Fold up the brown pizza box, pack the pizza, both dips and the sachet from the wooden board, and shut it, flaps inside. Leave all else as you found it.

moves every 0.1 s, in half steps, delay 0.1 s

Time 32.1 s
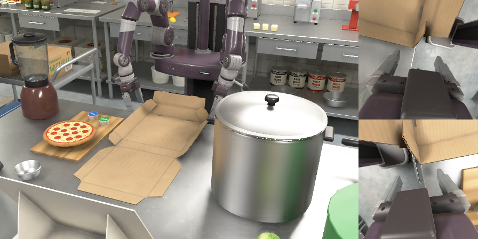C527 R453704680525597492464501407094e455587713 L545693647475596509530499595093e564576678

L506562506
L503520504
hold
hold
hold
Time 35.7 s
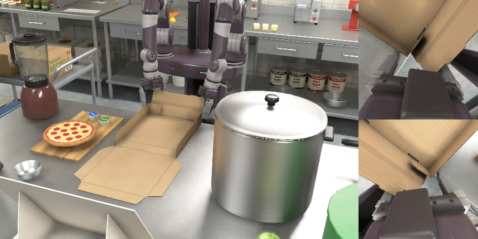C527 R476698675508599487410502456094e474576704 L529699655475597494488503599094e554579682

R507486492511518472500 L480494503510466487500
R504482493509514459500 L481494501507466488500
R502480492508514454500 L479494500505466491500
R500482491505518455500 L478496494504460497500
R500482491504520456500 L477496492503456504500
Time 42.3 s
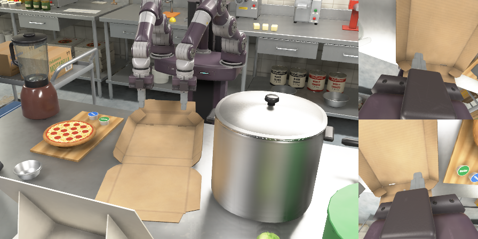C527 R466676621499599489400500508000e474589690 L509676618499599490400500508000e540581673

R505592491 L504592493
R505610491 L506612494
R503602495 L505602496
R502588501 L504588500
R501566503 L503566504
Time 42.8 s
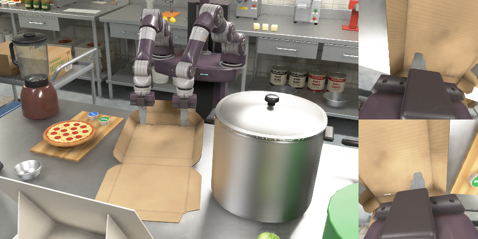C527 R467697619499600490400500508000e474602683 L509697616499600490400500508000e536593666

R501536503 L503536504
R501512503 L501512503
hold
hold
hold
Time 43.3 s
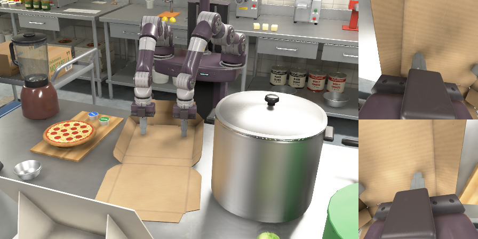C527 R467706619499599490400500508000e473607681 L509706616499599490400500508000e535599663

hold
R501496503 L503498504
L503496504
R501496503
hold
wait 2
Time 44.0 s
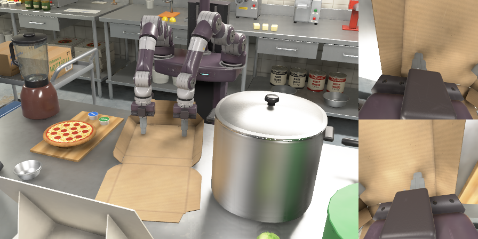C527 R467706619499599489400500508000e473607681 L510706616499599490400500508000e535598663

R501500503 L501500503
R501502503 L501504503
R501504503 L502506501
R500506500 L502504501
R500506500 L502504501
R502504505500502500500 L501504503500502500500
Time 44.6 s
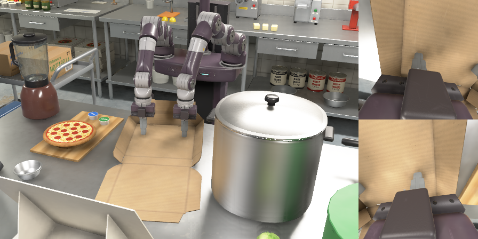C527 R467707619499599489400500508000e473608680 L510707616499599490400500508000e535599663

R503506523500506500500 L501506514501506498500
R506506542500510500500 L503506527501510498500
R507508557500512500500 L503506536500514500500
R508510559503514499500 L502506538500514500500
R508510559503514499500 L500506537500514500500
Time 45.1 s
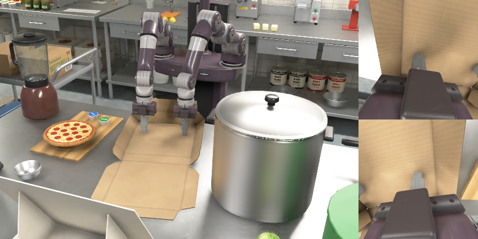C527 R468707625498599488401500515000e474602683 L510707620498599490401500515000e534597664

R508512559503514499500 L501506535500514500500
R508512559503514499500 L501508535500512500500
R509512562504514500500 L501506535500512500500
R509512562505514498500 L500506537502514501500
R508512559504512497500 L499506534502514501500
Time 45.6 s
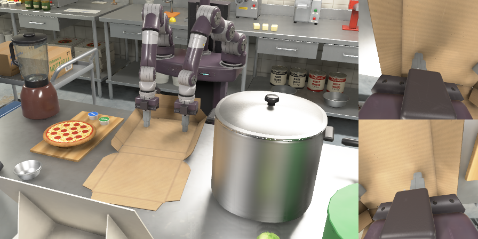C527 R470707639497599488404500527000e475595687 L511707628497599489404500527000e534593667

R507512541503508499500 L499506522
hold
R503512511
L501506503500500500500
hold
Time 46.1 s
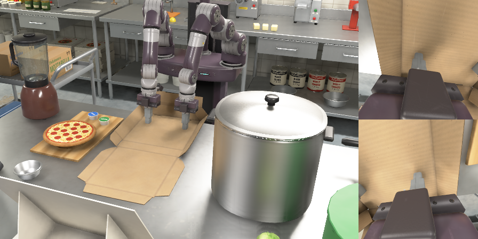C527 R470707646496599489406500533000e475592689 L511707633497599490406500533000e534591669

hold
R502470508503496499500 L501466503500502500500
R501430510503490499540 L501428503500508500540
R500416504500476500540 L502418501500526500540
R498434508502458501540 L505434503501542498540
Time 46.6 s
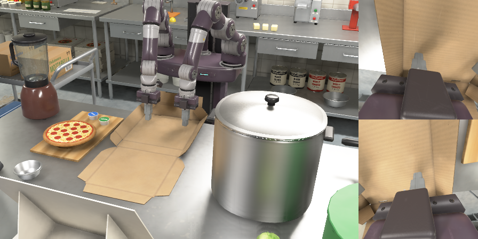C527 R470698646497599490404500528027e476584695 L511698633496599490407500538027e537584674

R495448504503444499540 L507450499502554497540
R495456502504438500540 L506456497504562497540
R494460503504438500514 L506458497503564499514
R492460507503438499500 L511462501503562499500
R487468523499438497500 L523468508501562503500
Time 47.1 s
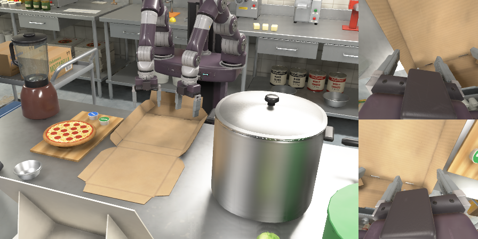C527 R469686647502600492403500476094e474578701 L513685632493600495439500579094e542578677

R480476539496438495500 L539474517499562506500
R475484557493438492500 L557482530500562509500
R471488568491438488500 L569490536499562513500
R470492575491438488500 L573492538500560516500
R467494575491440488500 L573494538501560514500
